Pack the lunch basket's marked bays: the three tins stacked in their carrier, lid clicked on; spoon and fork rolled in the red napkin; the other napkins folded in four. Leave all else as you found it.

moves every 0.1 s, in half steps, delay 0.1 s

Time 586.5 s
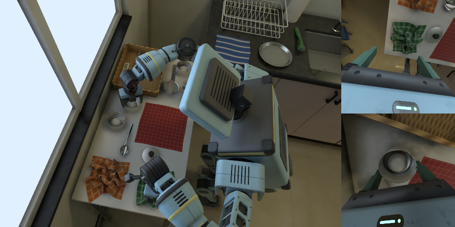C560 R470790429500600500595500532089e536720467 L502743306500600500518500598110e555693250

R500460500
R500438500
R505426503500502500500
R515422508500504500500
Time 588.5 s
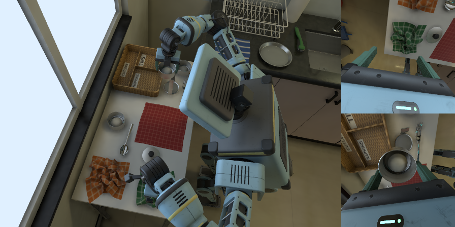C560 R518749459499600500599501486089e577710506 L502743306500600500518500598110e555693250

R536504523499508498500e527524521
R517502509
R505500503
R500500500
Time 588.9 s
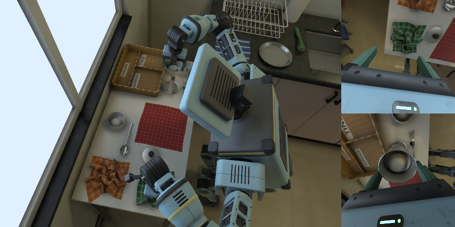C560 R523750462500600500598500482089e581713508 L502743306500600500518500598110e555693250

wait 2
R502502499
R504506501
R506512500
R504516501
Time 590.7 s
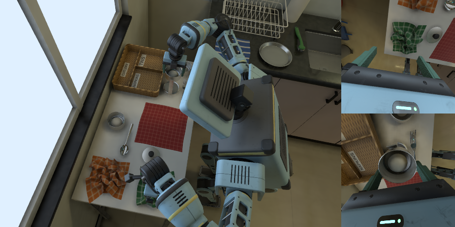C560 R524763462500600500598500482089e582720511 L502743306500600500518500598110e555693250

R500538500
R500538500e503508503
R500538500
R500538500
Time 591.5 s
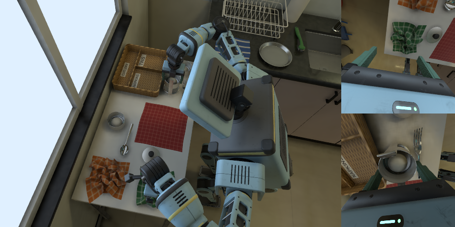C560 R524779462500600500598500482089e582725512 L502743306500600500518500598110e555692250

R500530500
R500520500
R500508500
hold
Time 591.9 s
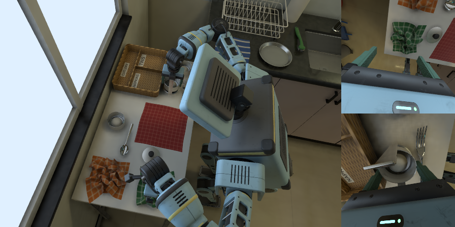C560 R524785462500600500598500482089e582727512 L502743306500600500518500598110e555693250

hold
R500502500
R500506500
R500510500
R500512500
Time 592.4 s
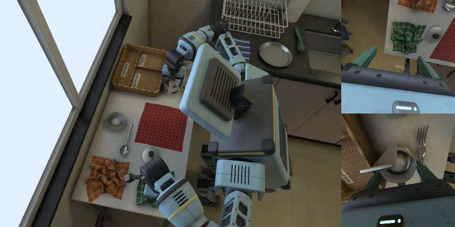C560 R524786462500600500598500482089e582728512 L502743306500600500518500598110e555692250

R500512500
R499512498
R499510498
R500506500e497494497
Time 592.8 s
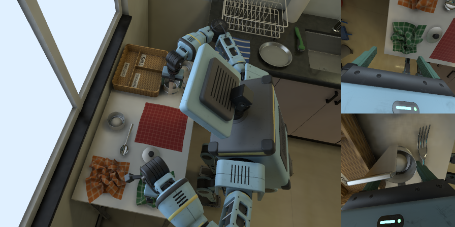C560 R524789462500600500598500482089e581729512 L502743306500600500518500598110e555692250

R500506500
hold
hold
R500504500500500500510
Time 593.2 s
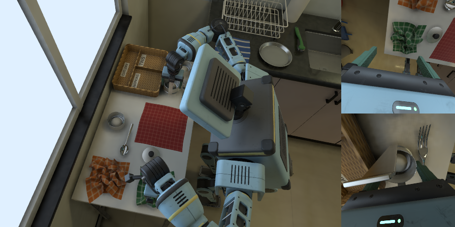C560 R524789462500600500598500482089e582728512 L502743306500600500518500598110e555693250

R502500499500500500504
hold
R500498500
R500492500
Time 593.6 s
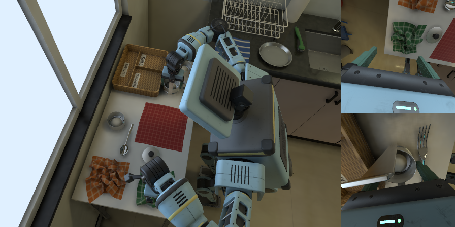C560 R524789462500600500598500482093e582728512 L502743306500600500518500598110e555693250

R500486500
R500478500
R500472500
R500476500
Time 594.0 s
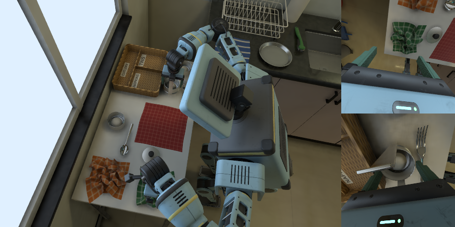C560 R524784462500600500598500482093e582726512 L502743306500600500518500598110e555693250

R500484500
hold
hold
R500500500
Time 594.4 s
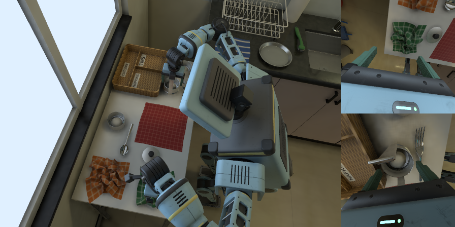C560 R524782462500600500598500482093e582726512 L502743306500600500518500598110e555693250

hold
R500496500500500500503
R500482500
R500466500
R500446500
R500432500500500500506
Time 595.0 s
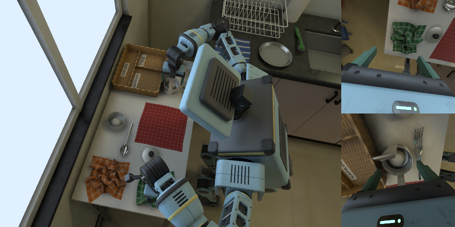C560 R524777462500600500598500482096e582724512 L502743306500600500518500598110e555693250

R500424500e500468492
R500424500500498500503e500468492
R504428507500494500500e505474494
R509436516500490500500e512480498
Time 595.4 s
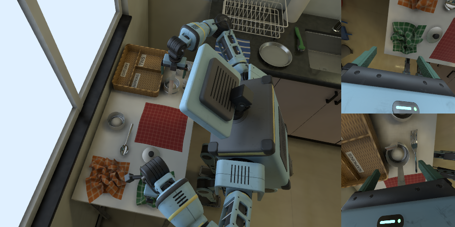C560 R524761462500600500599500483105e583718510 L502743306500600500518500598110e555693250

R518456532500480500500
R524478547500472500500
R529494556500468500500
R529502556502466499503
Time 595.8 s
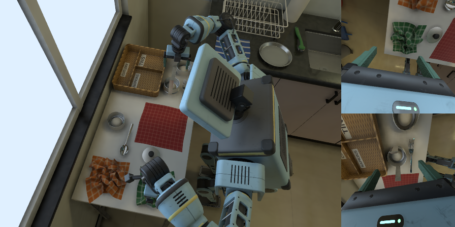C560 R528753470500600499600500500105e590719513 L502743306500600500518500598110e555693250

R529504554501466498500
R528504552500466500500
R529504554500466500500
R529506556502466499500
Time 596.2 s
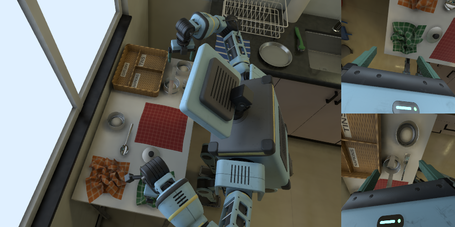C560 R535754481500600500597501525108e600725516 L502743306500600500518500598110e555693250

R527508555502468499500
R528512552499468498500
R524530547500470500500
R520550540500476500500
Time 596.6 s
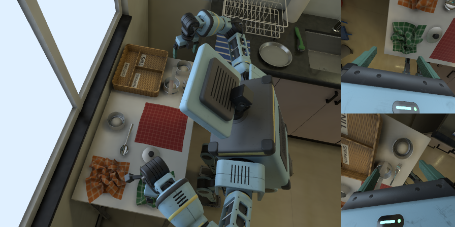C560 R541756493500600500588500548108e609731518 L502743306500600500518500598110e555693250

R511564524500486500500
R505572509500494500500
R501576502
R500576500
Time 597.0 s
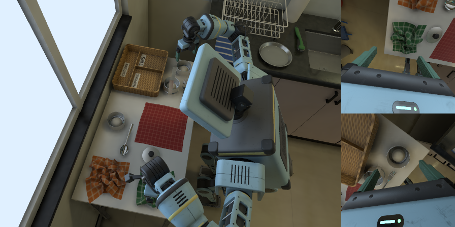C560 R543770497500600500583500556108e615736518 L502743306500600500518500598110e555693250

R500574500
R500570500
R500556500
R500540500
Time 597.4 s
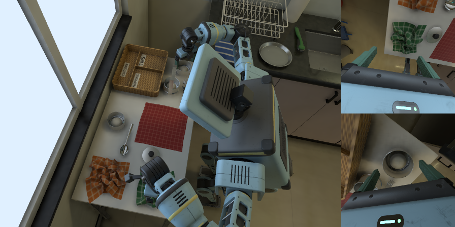C560 R543786497500600500583500556108e617739518 L502743306500600500518500598110e555693250

R500520500
hold
hold
R500508500500500500494
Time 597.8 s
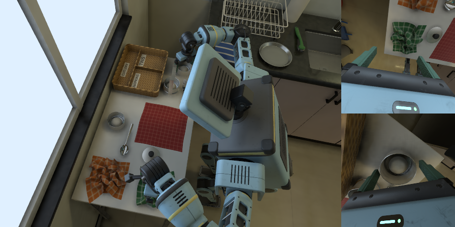C560 R543789497500600500583500556108e617739518 L502743306500600500518500598110e555693250

R500514500
R500512500500500500494
hold
R500500500500500500494
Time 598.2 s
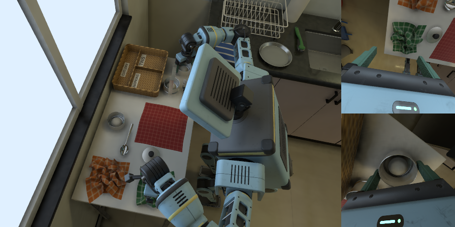C560 R543792498500600500583500556096e617739518 L502743306500600500518500598110e555693250

hold
R500498500500500500494
hold
hold
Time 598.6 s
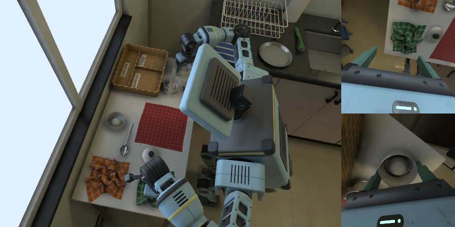C560 R543791498500600500583500556089e617739518 L502743306500600500518500598110e555693250

hold
R499500498500500500494
hold
R500500500
hold
R500496500
R500482500500502500500
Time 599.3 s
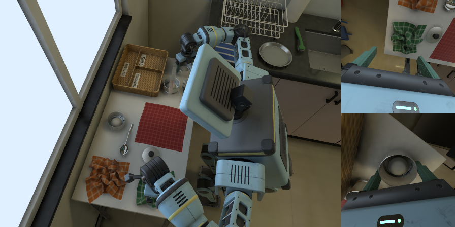C560 R543791497500600500583500556088e617739518 L502743306500600500518500598110e555693250

R500464500500504500500
R500444500500506500500
R500430500500508500500
R500424500500508500500
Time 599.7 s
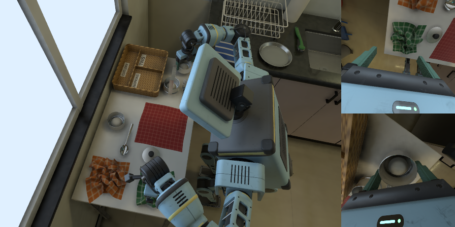C560 R543782497500600500585500553088e616738518 L502743306500600500518500598110e555693250

R500424500500508500500
R500424500500508500500
R500424500501510498500
R500424500501510498500e479474498
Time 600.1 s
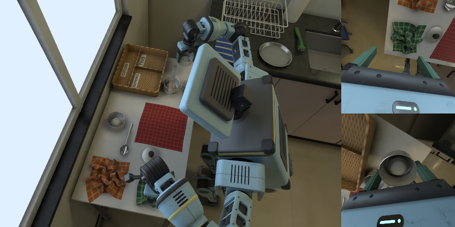C560 R543766498500600500588500547088e612735518 L502743306500600500518500598110e555693250

R499428496500510500500
R493432483500514500500
R485442469500522500500
R474462454500528500500e458464492
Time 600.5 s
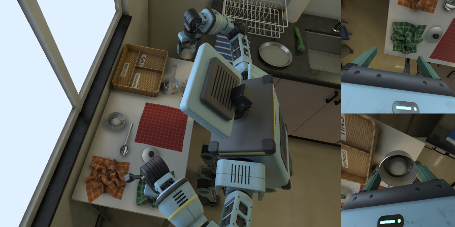C560 R542751495500600500592500538088e606729517 L502743306500600500518500598110e555692250

R466484441500532500500
R464494436500532500500
R464500434500532500500
R464500434501534502500
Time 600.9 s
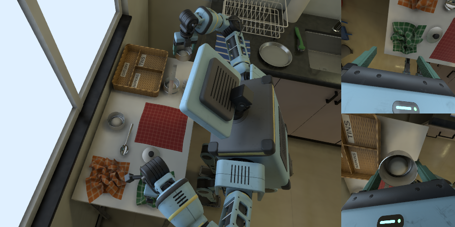C560 R535747483501600500599499516088e595722515 L502743306500600500518500598110e555693250

R464500434499534502500
R465500433498534501500e452470479
R467502437500532500500e453468476
R475510457500522500500
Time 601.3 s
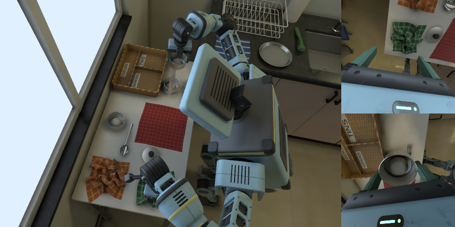C560 R527747468500600500600500490088e584716510 L502743306500600500518500598110e555693250

R487518479498510501500
R496514493498504501500
hold
hold
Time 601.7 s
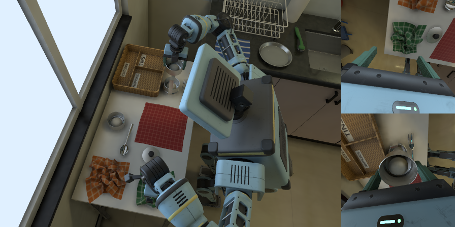C560 R524750464500600500598500482088e582716510 L502743306500600500518500598110e555693250

hold
hold
hold
hold
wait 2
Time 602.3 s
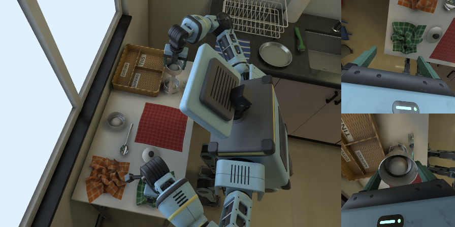C560 R524750464500600500598500482088e582716510 L502743306500600500518500598110e555693250

R500504500
R500510500
R502518499
R502522499
R500522500
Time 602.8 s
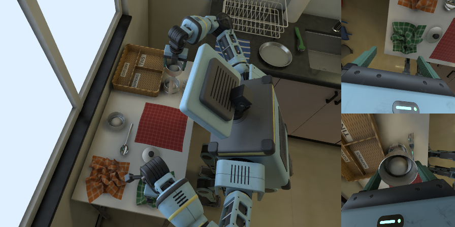C560 R525753464500600500598500482088e583717510 L502743306500600500518500598110e555693250

R500522500
R500522500
R500522500
R500516500
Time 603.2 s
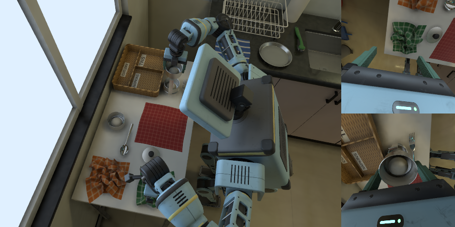C560 R525758464500600500598500482088e583719511 L502743306500600500518500598110e555693250

R500512500
R500514500
R500520500
R500528500
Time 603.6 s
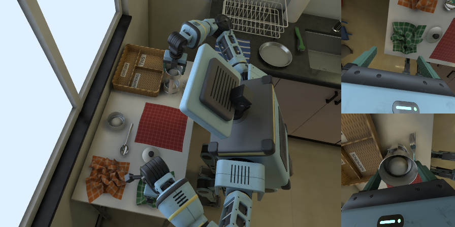C560 R525761464500600500598500483088e583721511 L502743306500600500518500598110e555693250

R500536500
R500540500
R498540501e503508503
R500538500
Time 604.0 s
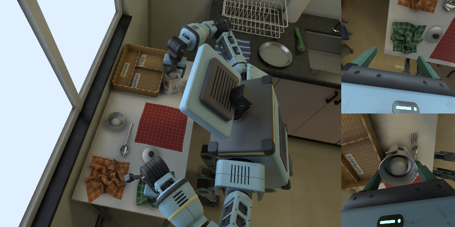C560 R525769464500600500598499482088e583724512 L502743306500600500518500598110e555693250

R500536500
R500530500
R500520500
R500512500
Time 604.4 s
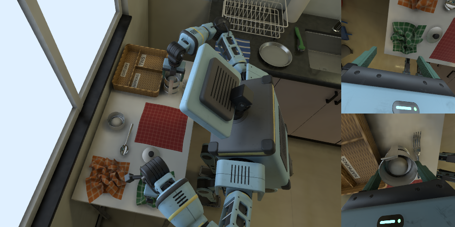C560 R525776464500600500598500482088e583726513 L502743306500600500518500598110e555693250

R500510500
R500510500
R500510500
R500510500
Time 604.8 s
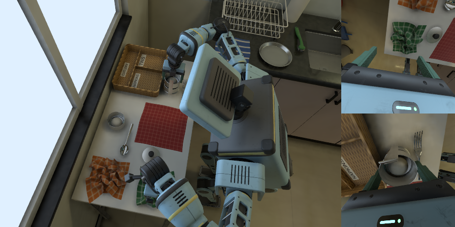C560 R525779464500600500598500482088e583727513 L502743306500600500518500598110e555693250

R500512500
R500510500
R500506500
R500506500
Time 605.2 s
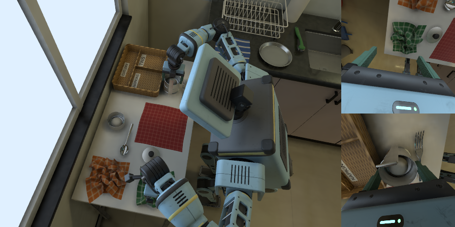C560 R525780464500600500598500482088e583727513 L502743306500600500518500598110e555692250

hold
hold
R500502500500500500510
R500496500500500500511
R500484500
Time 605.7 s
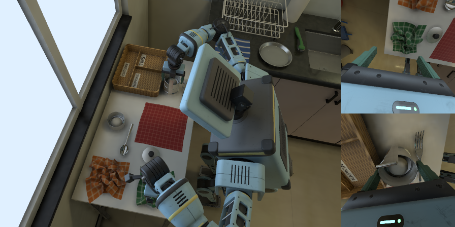C560 R525780464501600500598499482099e583727513 L502743306500600500518500598110e555693250

R500474500
R500470500
R500470500
R500482500
